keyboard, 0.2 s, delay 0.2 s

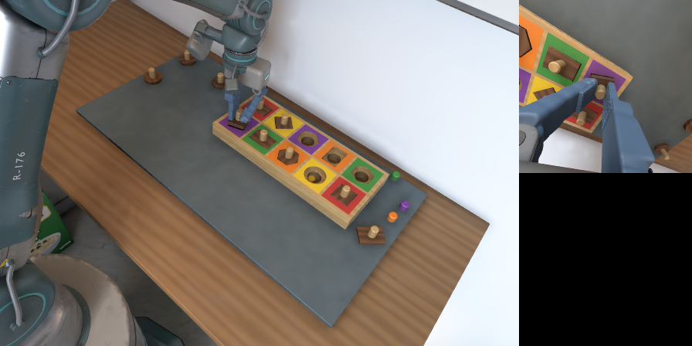R -2 586 639, -2 100 0, -89 -2 45, 15. Base. Camera 659, 7 78 63, 100 -9 0

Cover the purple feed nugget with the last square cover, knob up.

> f3 x3
